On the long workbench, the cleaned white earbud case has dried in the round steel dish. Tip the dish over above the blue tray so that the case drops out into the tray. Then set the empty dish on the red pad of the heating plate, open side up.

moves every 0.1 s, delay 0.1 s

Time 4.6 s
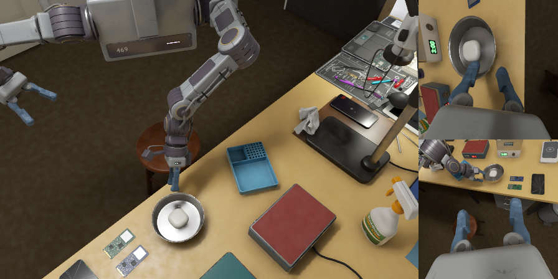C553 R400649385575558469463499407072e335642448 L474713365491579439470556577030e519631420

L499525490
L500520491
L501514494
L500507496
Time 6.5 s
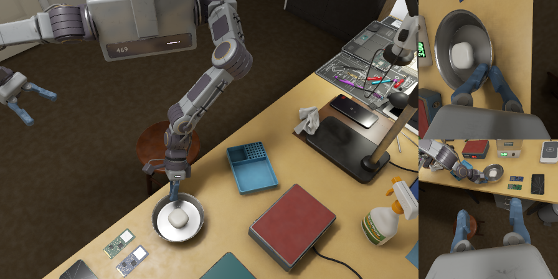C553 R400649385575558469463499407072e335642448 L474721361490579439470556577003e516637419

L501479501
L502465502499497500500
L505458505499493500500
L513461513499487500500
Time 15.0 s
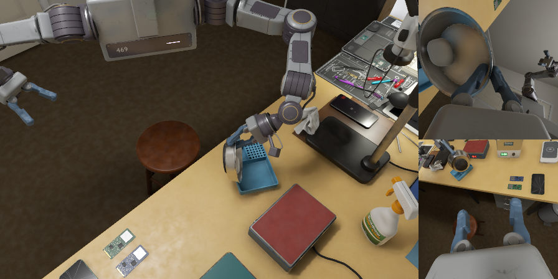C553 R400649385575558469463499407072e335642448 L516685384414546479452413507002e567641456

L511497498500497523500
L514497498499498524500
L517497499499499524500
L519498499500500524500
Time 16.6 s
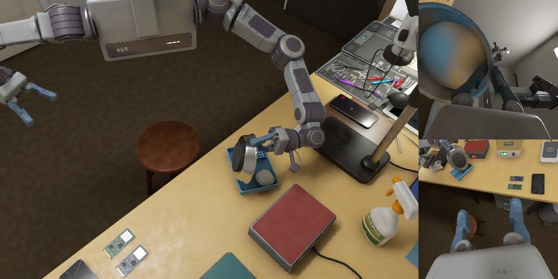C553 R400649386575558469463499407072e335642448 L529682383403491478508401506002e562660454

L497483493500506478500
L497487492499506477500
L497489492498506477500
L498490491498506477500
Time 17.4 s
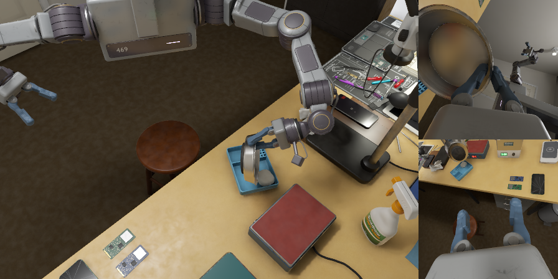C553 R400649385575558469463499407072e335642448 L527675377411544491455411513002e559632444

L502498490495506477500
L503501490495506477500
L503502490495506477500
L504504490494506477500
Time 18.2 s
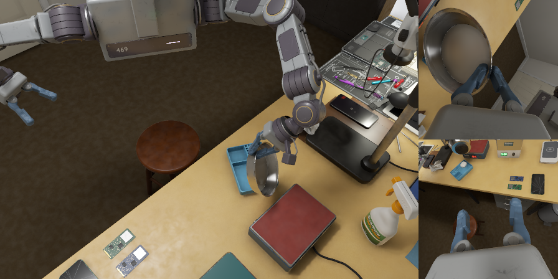C553 R400649385575558469463499407072e335642448 L530677371441580492422446531002e549617438

L508508489491506478500
L508509489490507479500
L509509489490507479500
L510510489490507479500
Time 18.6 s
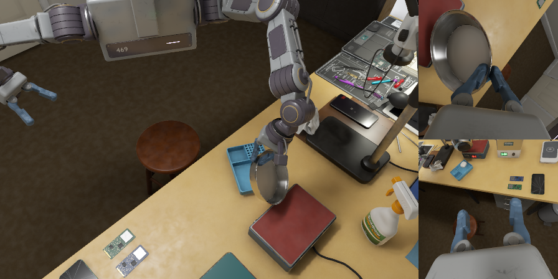C553 R400649385575558469463499407072e335642448 L532681367464592486414473543002e542611435

L511510489489507479500
L512512488489507480500
L513513488488508480500
L514514487487508481500
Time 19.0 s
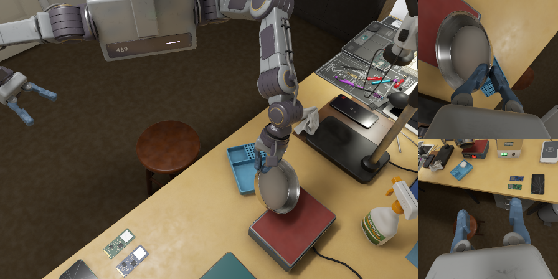C553 R400649386575558469463499407072e335642448 L536685363485596476415500552003e539609434

L515514486487509481500
L516516486486509482500
L517518485486509482500
L518522485486509483500
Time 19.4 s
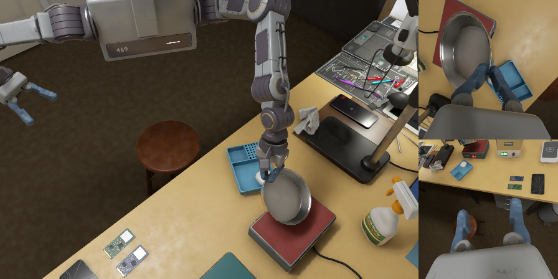C553 R400649385575558469463499407072e335642448 L541690358500593463422523559003e537609433

L518526486486510483500
L516529488486510485500
L514530491487509487500
L510528494491506492500
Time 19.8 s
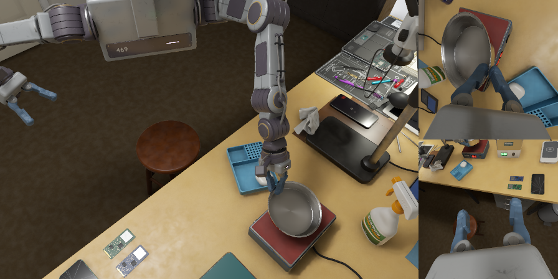C553 R400649386575558469463499407072e335642448 L547700353512584447437548561003e538616430

L506524496495504496500
L503518498
L501514499
L501508500
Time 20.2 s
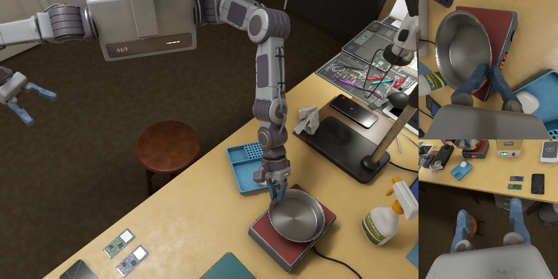C553 R400649385575558469463499407072e335642448 L548706352513581443441552561003e539620429

hold
L501503500
hold
hold
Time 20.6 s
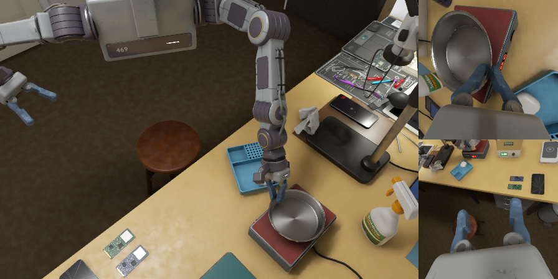C553 R400649385575558469463499407072e335642448 L548707352512581442441553561002e539622429

hold
L501503500500500500524
hold
hold
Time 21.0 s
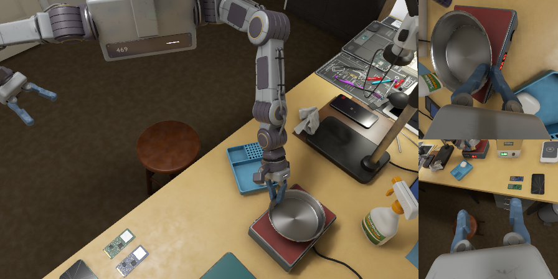C553 R400649385575558469463499407072e335642448 L549708352513581442441553561010e539622429

hold
hold
L500500500
L500494502
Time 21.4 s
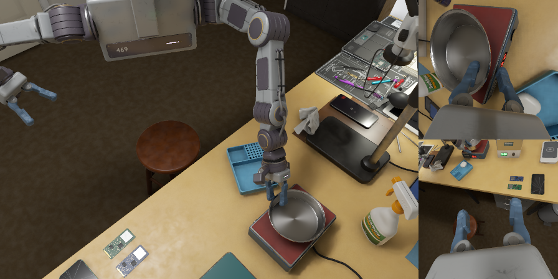C553 R400649385575558469463499407072e335642448 L548708352513581442441553561030e539622429

L499485506
L497473512
L496463517
L495456521e501458522
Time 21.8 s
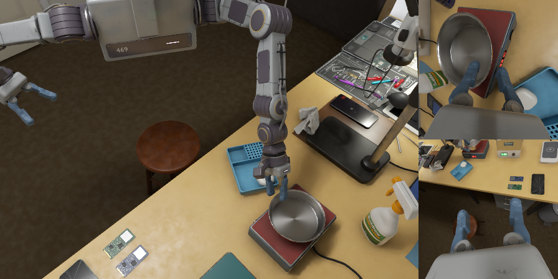C553 R400649385575558469463499407072e335642448 L548701355513581442441553561030e540615432

L494452524
L495454525
L495458524
L496469519
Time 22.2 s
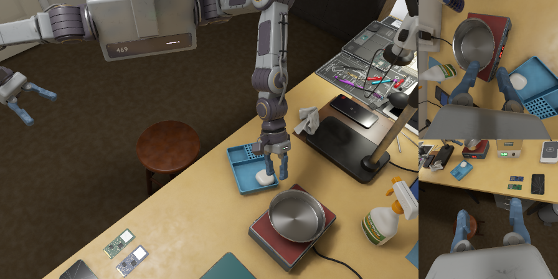C553 R400649385576558469463499407072e335642448 L546685363512580442441553561030e541601441

L498482511
hold
hold
hold
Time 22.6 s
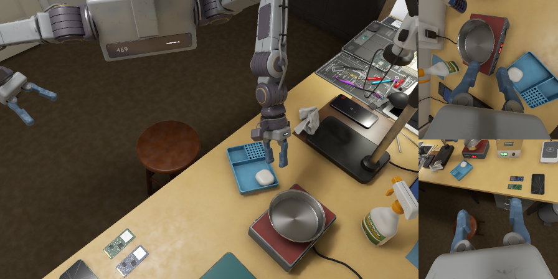C553 R400649385575558469463499407072e335642448 L545681366512581442441553561030e541598445

L500500500
hold
hold
hold
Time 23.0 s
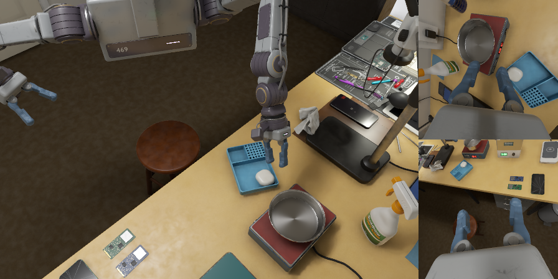C553 R400649385575558469463499407072e335642448 L545681366512581442441553561030e541598445

hold
hold
hold
hold
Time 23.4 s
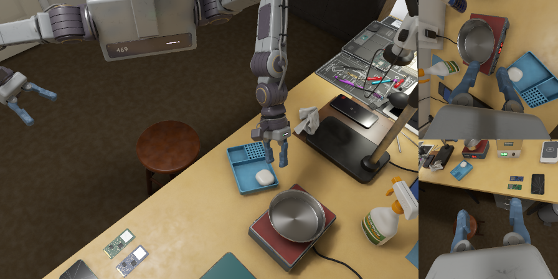C553 R400649385575558469463499407072e335642448 L545681366512581442441553561030e541598445

done
